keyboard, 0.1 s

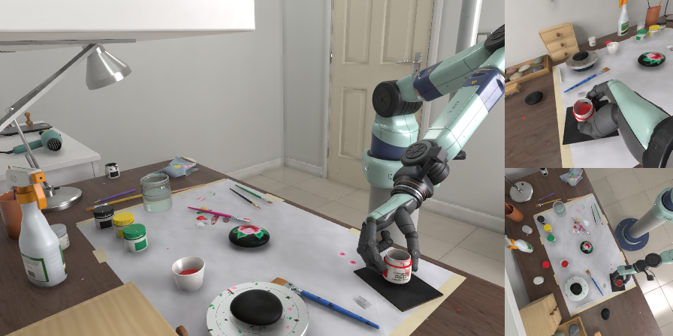R 237 371 549, 1 67 -74, -100 0 -1, 39, tips 15 18 125, 24 73 125, 6 73 125, -10 43 56, -22 41 51. Camera 408, -1 32 95, 100 4 0

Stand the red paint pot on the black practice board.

> x15
